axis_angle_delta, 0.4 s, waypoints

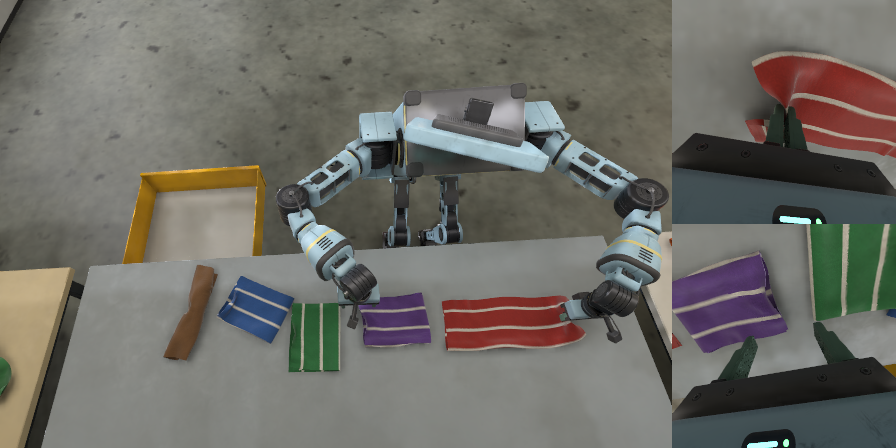R 549 -337 912, 0 1 -100, -1 -100 -1, 79. L 607 282 847, 0 -9 -100, 5 -100 9, 4. Base. Camera 828 -361 2000, -45 -3 -89, 4 100 -5

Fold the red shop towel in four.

right position: 0.0 0.0 0.0; rotation: -0.43 0.62 -0.66 0.1
left position: 0.0 -1.2 1.2; rotation: 0.99 0.17 0.00 0.7; gripper: 0.6
base: 0.0 0.0 0.0
